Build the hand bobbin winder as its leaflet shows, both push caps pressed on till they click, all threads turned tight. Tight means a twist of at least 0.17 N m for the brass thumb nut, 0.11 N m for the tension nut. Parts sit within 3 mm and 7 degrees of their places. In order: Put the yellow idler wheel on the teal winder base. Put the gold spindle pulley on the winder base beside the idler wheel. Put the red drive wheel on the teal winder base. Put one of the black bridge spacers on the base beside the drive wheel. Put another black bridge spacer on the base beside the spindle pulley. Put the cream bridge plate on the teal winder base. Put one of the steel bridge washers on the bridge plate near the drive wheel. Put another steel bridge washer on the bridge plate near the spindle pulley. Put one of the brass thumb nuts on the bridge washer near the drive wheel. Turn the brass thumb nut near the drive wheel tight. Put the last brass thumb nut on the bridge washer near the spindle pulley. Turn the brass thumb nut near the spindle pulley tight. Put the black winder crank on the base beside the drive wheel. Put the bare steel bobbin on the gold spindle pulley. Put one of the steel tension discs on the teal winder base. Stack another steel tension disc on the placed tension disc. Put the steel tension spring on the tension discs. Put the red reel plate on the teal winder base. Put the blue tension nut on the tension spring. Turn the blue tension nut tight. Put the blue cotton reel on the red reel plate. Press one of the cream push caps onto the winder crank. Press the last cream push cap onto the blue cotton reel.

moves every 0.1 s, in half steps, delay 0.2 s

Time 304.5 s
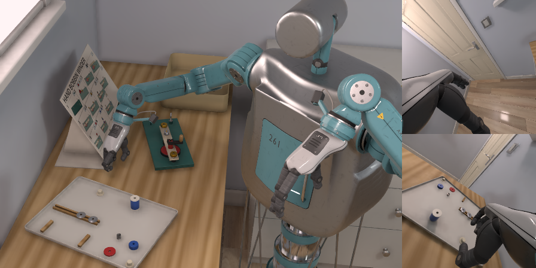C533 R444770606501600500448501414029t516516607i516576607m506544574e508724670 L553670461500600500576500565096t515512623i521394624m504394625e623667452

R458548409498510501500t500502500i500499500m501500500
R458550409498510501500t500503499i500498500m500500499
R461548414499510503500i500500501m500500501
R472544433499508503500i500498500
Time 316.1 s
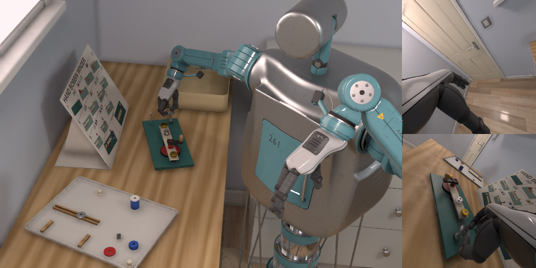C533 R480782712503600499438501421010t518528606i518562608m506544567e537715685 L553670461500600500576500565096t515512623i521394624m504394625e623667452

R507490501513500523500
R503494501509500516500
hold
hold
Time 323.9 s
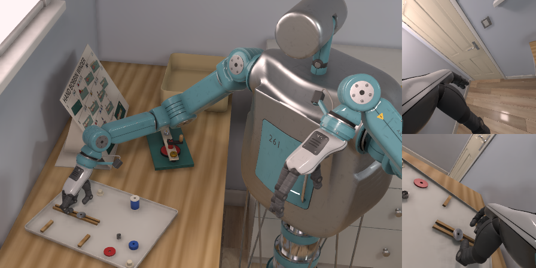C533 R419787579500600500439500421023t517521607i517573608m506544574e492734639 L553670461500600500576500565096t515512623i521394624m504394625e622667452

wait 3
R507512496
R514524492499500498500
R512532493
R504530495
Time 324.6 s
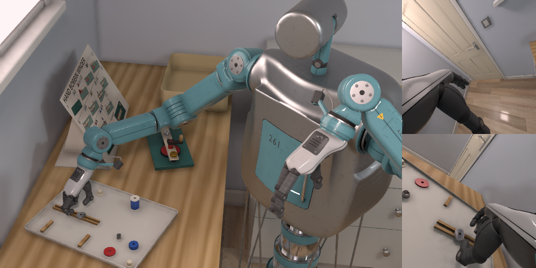C533 R421790579500600500439500421023t517521607i517573608m506544574e493735639 L553670461500600500576500565096t515512623i521394624m504394625e623667452

R502518499
R500506500
hold
R500500500t500503500i500497500
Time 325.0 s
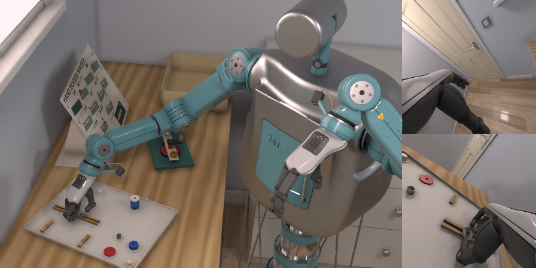C533 R422794578500600500439500421023t517521607i517573608m506544574e493736638 L553670461500600500576500565096t515512623i521394624m504394625e623667452

Rt500505500i500495500
hold
Ri501495500
Rt501502500i501495500
Ri501495500
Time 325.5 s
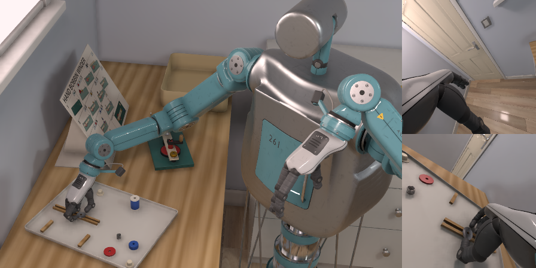C533 R422794578500600500439500421017t517525607i517568608m506544574e493736638 L553670461500600500576500565096t515512623i521394624m504394625e623667452

Rt500502499i500495500
Rt500503499i500495500
Rt500500499i500499499
Rt500503499i500497498m500500497
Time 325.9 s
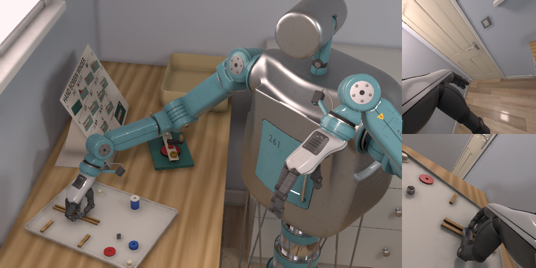C533 R422794578500600500439500421013t517526607i518564608m506544574e493736638 L553670461500600500576500565096t515512623i521394624m504394625e623667452

Ri501497498
Rt500504499i501496498m500500497
Rm500500497
hold
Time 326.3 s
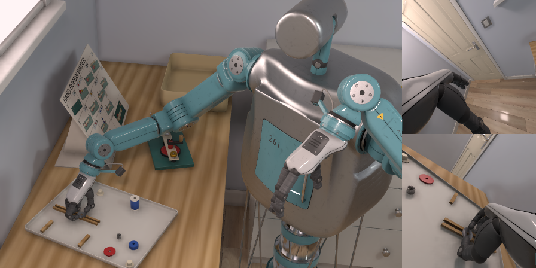C533 R422794578500600500439500421012t517527607i518564608m506544572e493736638 L553670461500600500576500565096t515512623i521394624m504394625e623667452

Rm500500497
hold
R500496500m500500497
R500488500
R503478510
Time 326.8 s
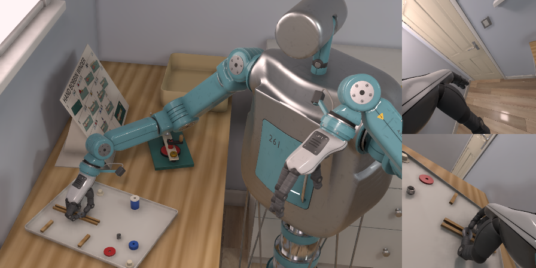C533 R422794578500600500439500421012t517528607i518564608m506544568e493736638 L553670461500600500576500565096t515512623i521394624m504394625e623667452

R511468524e511496528
R520462548
R531458572
R538458589
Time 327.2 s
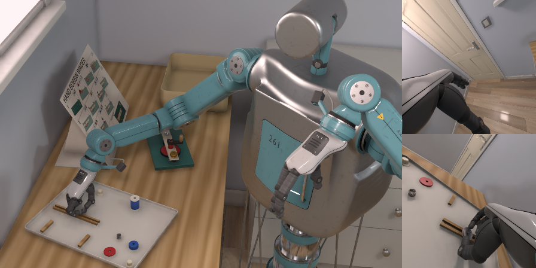C533 R423788581500600500439500421012t517528607i518564608m506544566e496735644 L553670461500600500576500565096t515512623i521394624m504394625e623667452

R541456594
R541456594
R541458594
R541462598e559472565
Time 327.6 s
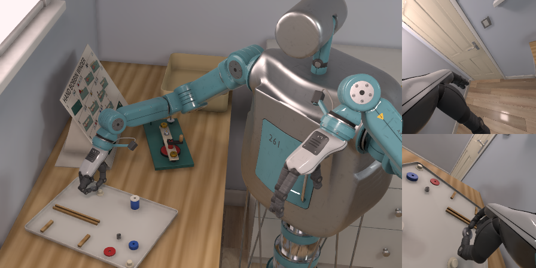C533 R431779600500600500439499421012t517528607i518564608m506544566e504728664 L553670461500600500576500565096t515512623i521394624m504394625e623667452

R542468600
R543478602
R544488604
R545496605
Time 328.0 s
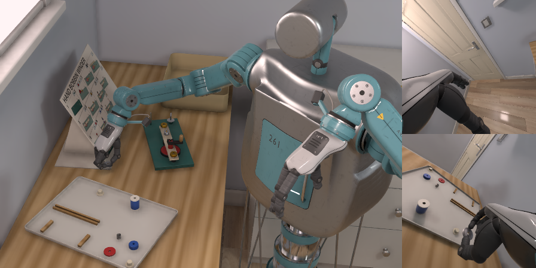C533 R439772618500600499439499421012t517528607i518564608m506544566e514724673 L553670461500600500576500565096t515512623i521394624m504394625e623667452

R545500605502502499500
R545500605
R545502605
R544502604
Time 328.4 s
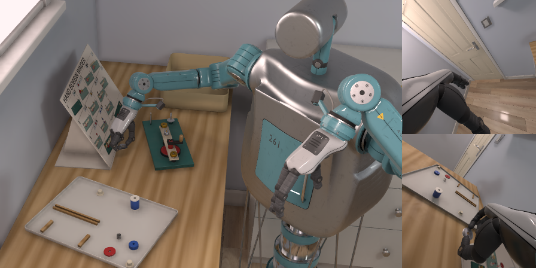C533 R449770642500600500438499421012t517528607i518564608m506544566e533721681 L553670461500600500576500565096t515512623i521394624m504394625e623667452

R544502604
R544504604
R544506604
R544508604
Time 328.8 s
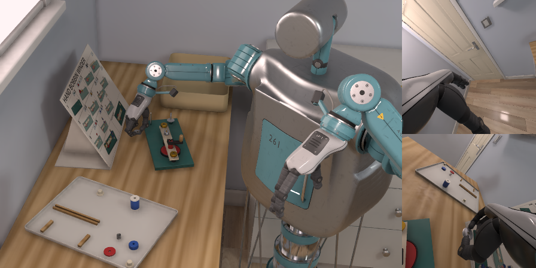C533 R458770661500600499438499421012t517528607i518564608m506544566e541720682 L553670461500600500576500565096t515512623i521394624m504394625e623667452

R544510604
R543512602
R543514602
R542514600
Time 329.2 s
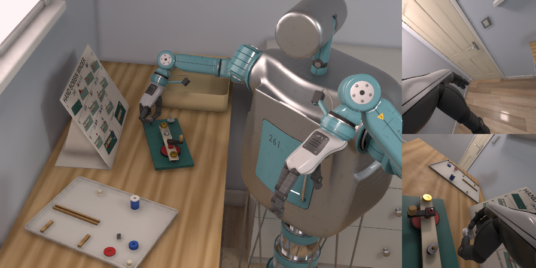C533 R467772683500600499438499421012t517528607i518564608m506544566e546718683 L553670461500600500576500565096t515512623i521394624m504394625e623667452

R541514598
R535516583
R526520559
R514518533
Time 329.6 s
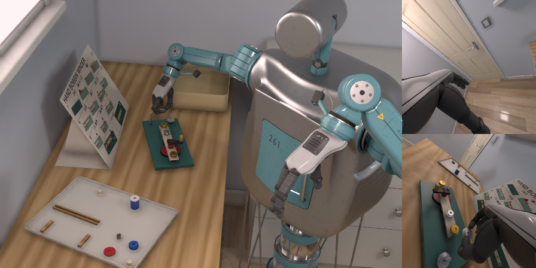C533 R477775707500600499438499421012t517528607i518564608m506544566e542714685 L553670461500600500576500565096t515512623i521394624m504394625e623667452

R505510513
hold
hold
hold
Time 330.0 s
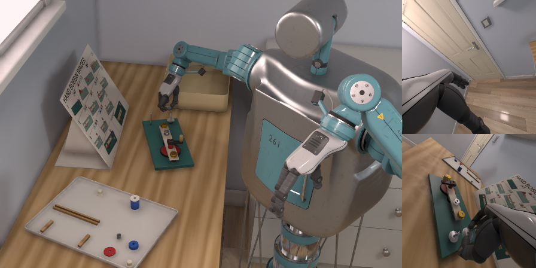C533 R480778713500600499438499421012t517528607i518564608m506544566e539714685 L553670461500600500576500565096t515512623i521394624m504394625e623667452

hold
hold
R509510495494500490500
R517518490489500481500
R514512492491500484500
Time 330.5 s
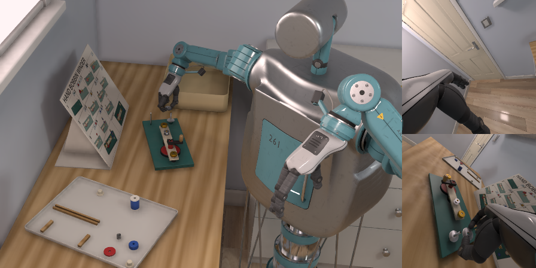C533 R480778713501600499438500421012t517528607i518564608m506544566e538714685 L553670461500600500576500565096t515512623i521394624m504394625e623667452

hold
hold
hold
hold
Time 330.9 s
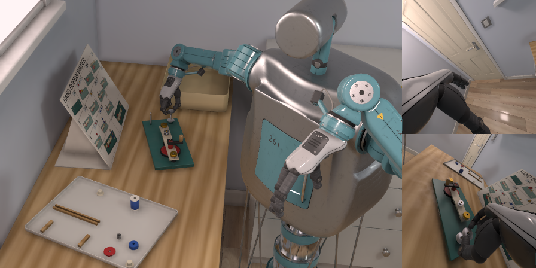C533 R483780711510599494438502421012t517528607i518564608m506544566e536714685 L553670461500600500576500565096t515512623i521394624m504394625e623667452

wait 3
R497504499499500498500
R496510497
R496516497
R499520498
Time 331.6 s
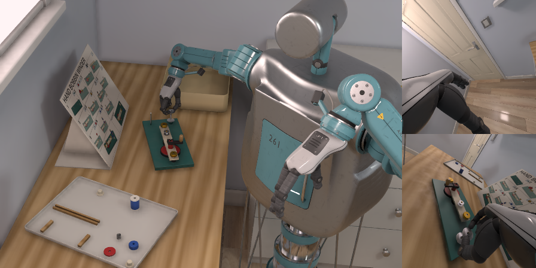C533 R483780711510599494438502421012t517528607i518564608m506544566e534714685 L553670461500600500576500565096t515512623i521394624m504394625e623667452

R499522498
R500522500
R500514500
hold
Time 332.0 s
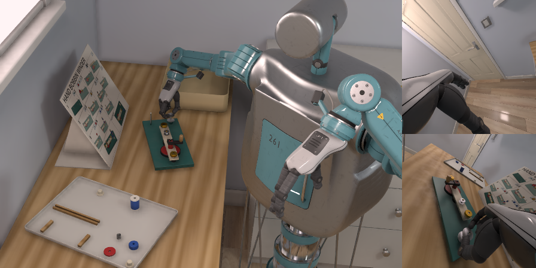C533 R482785711510599494438502421012t518528607i518564607m506544566e532715684 L553670461500600500576500565096t515512623i521394624m504394625e623667452

hold
R501506502
R501502502
R501504502
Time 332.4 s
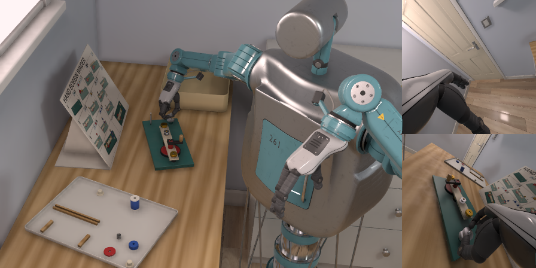C533 R482785711510599494438502421012t518528606i518565607m506544566e532715684 L553670461500600500576500565096t515512623i521394624m504394625e623667452

R500502500
R500504500
R500506500
hold
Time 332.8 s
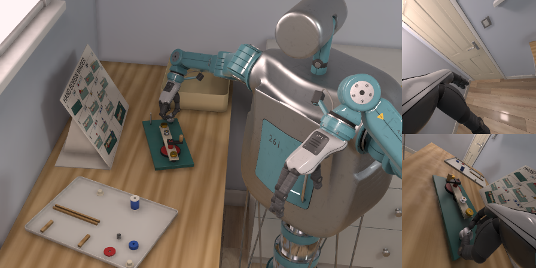C533 R483786711510599494438502421011t518528607i518564608m506544566e531715684 L553670461500600500576500565096t515512623i521394624m504394625e623667452

hold
hold
R500508500
R502514499
R500512500
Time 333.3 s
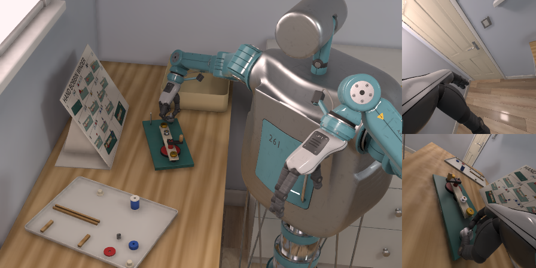C533 R483786711510599494438502421011t518528607i518564608m506544566e531715684 L553670461500600500576500565096t515512623i521394624m504394625e623667452

hold
hold
hold
Rt500501499i500497499
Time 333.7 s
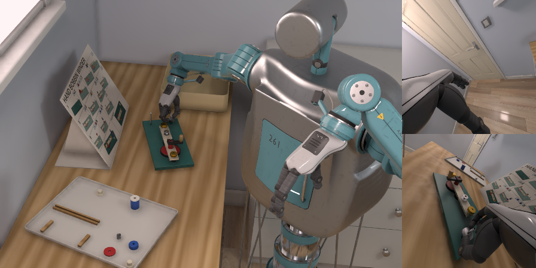C533 R483788711510599494438502421011t518528607i518564608m506544566e529716683 L553670461500600500576500565096t515512623i521394624m504394625e623667452

Rt500500499i500499500
Rt500499500i500501500
Rt500498500i500502500
Rt500497501i500503500
Rt499495500i499505500m500500502
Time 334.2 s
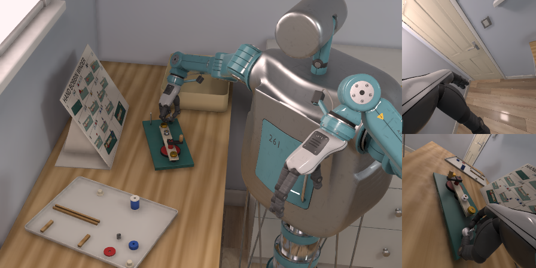C533 R483788711510599494438502421013t518527607i518565608m506544566e529716683 L553670461500600500576500565096t515512623i521394624m504394625e623667452

Ri499506500m500500505
Rm500500506
Rm500500505
Rm500500503
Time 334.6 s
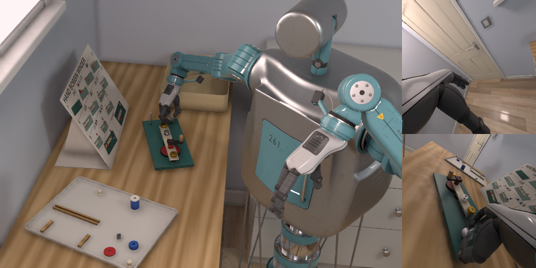C533 R483788711510599494438502421020t517522607i517571608m506544569e529716683 L553670461500600500576500565096t515512623i521394624m504394625e623667452

R500486500m500500502
R500462500
R502446499
R502444499
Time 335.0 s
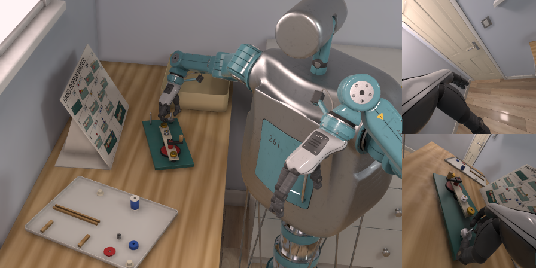C533 R482786711510599494438502421021t517522607i517572608m506544574e530716684 L553670461500600500576500565096t515512623i521394624m504394625e623667452

R499458498
R499480498
R500496500
hold
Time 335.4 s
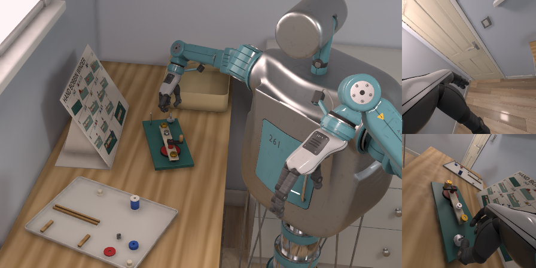C533 R483776711510599494438502421021t517522607i517572608m506544574e537712686 L553670461500600500576500565096t515512623i521394624m504394625e623667452

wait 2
Rt501498504i500503506m500500505
Rt501490513i501514515m499501521
Rt501478517i503525516m498522542
Rt500471512i504527510m499555545
